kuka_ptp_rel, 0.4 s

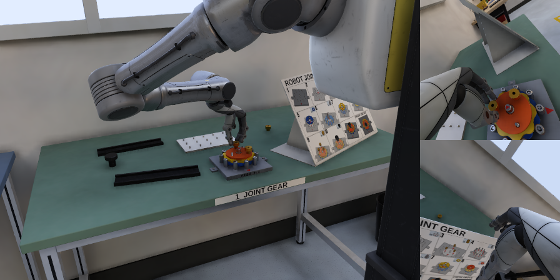R joints 46 89 -37 114 -108 66 -137, 560 -358 354, 0 0 -100, 100 0 0, 104, tips 9 -10 133, 25 112 135, 7 113 135, -11 113 131. L joints 39 52 -65 117 53 -47 5, 531 119 80, -2 1 -100, -41 91 2, 24, tips 15 -31 134, 25 -71 135, 7 -70 135, -11 -44 67. Torso joints 882. Base. Camera -458 552 514, 88 -30 -37, -35 -94 -5

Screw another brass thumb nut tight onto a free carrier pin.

R: PTP_REL {A1 0.14, A2 -0.17, A3 -0.05, A4 -0.19, A5 0.00, A6 0.14, A7 -0.11}
L: PTP_REL {A1 -14.12, A2 -15.56, A3 9.18, A4 2.20, A5 -38.86, A6 -28.99, A7 44.39}
L: SET_middle({middle_x 0.0, middle_y -1.2, middle_z 0.1})
L: SET_ring({ring_x 0.0, ring_y 1.2, ring_z 2.9})
